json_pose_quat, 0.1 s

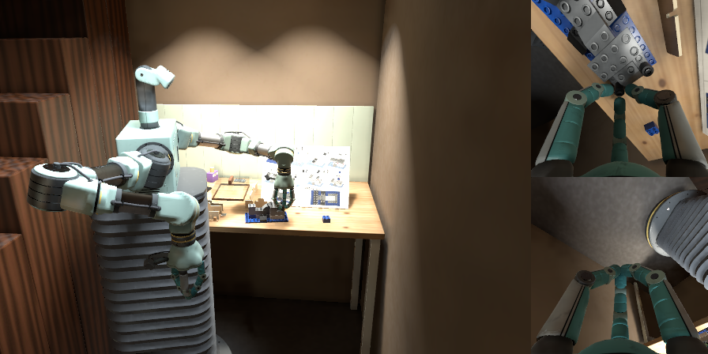R 149 -518 170, 1 -1 -100, 14 99 0, 0, tips 0 -6 146, 7 6 146, -6 6 147. L 534 199 72, 0 0 -100, 24 97 0, 16, tips 0 18 147, 15 -10 147, -10 -5 145. Base. Camera 226 -1427 810, 13 93 -34, 99 -14 -1
{"right": {"position": [0.149, -0.518, 0.170], "rotation": [0.003, 0.069, 0.998, -0.002], "gripper": 0.000, "thumb": [0.000, -0.006, 0.146], "index": [0.007, 0.006, 0.146], "middle": [-0.006, 0.006, 0.147]}, "left": {"position": [0.534, 0.199, 0.072], "rotation": [0.002, -0.121, -0.993, 0.000], "gripper": 0.016, "thumb": [0.000, 0.018, 0.147], "index": [0.015, -0.010, 0.147], "middle": [-0.010, -0.005, 0.145]}, "base": [0.000, 0.000, 0.000]}

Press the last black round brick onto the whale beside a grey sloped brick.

{"right": {"rotation": [0.003, 0.069, 0.998, -0.003], "thumb": [0.000, -0.002, 0.145], "index": [0.002, 0.004, 0.144], "middle": [-0.001, 0.003, 0.145]}, "left": {"position": [0.533, 0.199, 0.088], "gripper": 0.019, "index": [0.016, -0.010, 0.147], "middle": [-0.014, -0.007, 0.146]}}
